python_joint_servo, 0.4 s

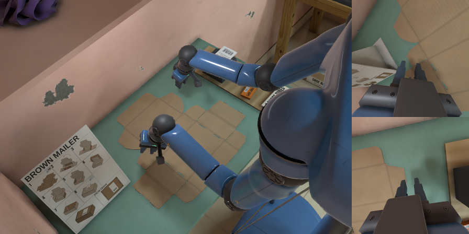R joints -6 31 61 -5 -75 13, 678 -169 85, 30 -6 -95, -11 -99 3, 22. L joints -9 9 94 -11 -81 -44, 579 179 104, 41 13 -90, -70 -59 -40, 27. Torso joints 755. Base. Camera 23 555 1195, 41 -41 -81, -80 -60 -10
right.servo_j([-0.111, 0.533, 1.064, -0.093, -1.301, 0.224])
right.gripper.move(0.022)
left.servo_j([-0.159, 0.163, 1.644, -0.193, -1.405, -0.759])
left.gripper.move(0.027)
torso.move(0.755)
base.move(0.000, 0.000, 0.000)

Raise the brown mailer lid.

right.servo_j([-0.093, 0.573, 0.864, -0.113, -1.099, 0.235])
left.servo_j([-0.326, 0.283, 1.336, -0.244, -0.996, -1.052])
left.gripper.move(0.001)
